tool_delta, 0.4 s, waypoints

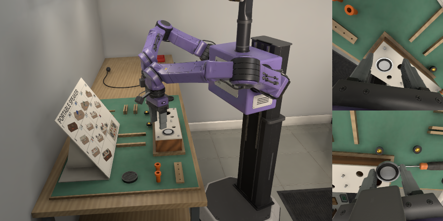R -99 587 1282, 0 100 0, -31 0 95, 53. L -55 579 1042, 0 100 0, -55 0 84, 61. Base. Camera 732, -2 45 89, 100 4 0

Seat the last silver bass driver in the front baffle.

R444447511500499500492 L500500500 B500500500
